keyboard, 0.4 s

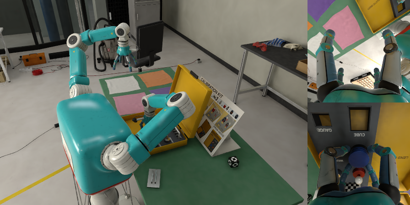R -32 890 1018, -3 100 -1, 41 2 91, 57, tips 0 -35 123, 35 0 123, 0 35 123, -35 0 123. L -177 595 1288, 0 100 0, 52 0 -86, 126, tips 0 73 123, 73 0 123, 0 -73 123, -73 0 123. Base. Camera 952, 0 56 83, 100 1 0

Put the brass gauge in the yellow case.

R> d1 r31 s2 i1 l1 ring -1 0 0
